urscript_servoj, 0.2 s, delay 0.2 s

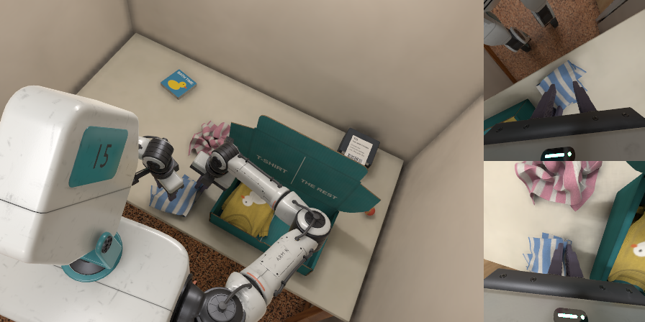R joints 71 30 -91 93 81 -67 -108, 452 -51 32, -2 26 -97, -17 -95 -25, 9. L joints 73 20 -89 108 71 -91 59, 379 33 84, 5 1 -100, 48 88 3, 44. Torso joints 404. Base. Camera -27 -229 1179, 47 6 -88, 32 -94 11
servoj([1.2422, 0.5182, -1.5941, 1.6201, 1.4129, -1.1727, -1.8853]) # right
rq_move(238) # right
servoj([1.2824, 0.3513, -1.5459, 1.8881, 1.2445, -1.5910, 1.0300]) # left
rq_move(167) # left
set_torso([0.404])
set_base([0.000, 0.000, 0.0000])

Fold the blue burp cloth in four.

servoj([1.2423, 0.5170, -1.5946, 1.6191, 1.4124, -1.1736, -1.8845]) # right
rq_move(246) # right
servoj([1.3050, 0.4331, -1.5585, 1.8720, 1.2945, -1.5246, 0.6596]) # left
set_base([0.000, 0.000, 0.0002])
